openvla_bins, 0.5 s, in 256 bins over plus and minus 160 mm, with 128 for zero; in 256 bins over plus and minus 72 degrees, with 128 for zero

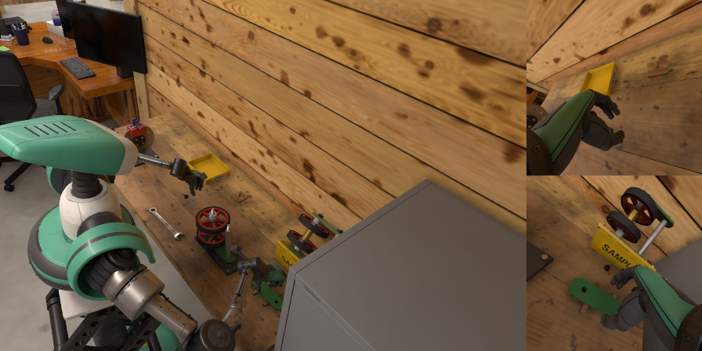R 15 391 1377, -8 78 62, 77 -34 54, 60, tips 15 9 124, 24 84 126, 6 84 125, -10 40 66, -21 39 59. L -301 68 1719, -5 79 61, -31 57 -76, 29, tips 15 -25 124, 24 -69 125, 6 -69 125, -10 -40 66, -22 -39 60. Base. Camera 1218, 7 -78 -62

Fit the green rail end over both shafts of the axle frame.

128 128 128 128 128 128 159 128 128 128 128 128 128 128 128 128 128 128 128 128 128 128 91 128 173 130 115 120 79 128 128 128 128 128 128 128 128 128 128 128 128 128 128 128 128 128 128
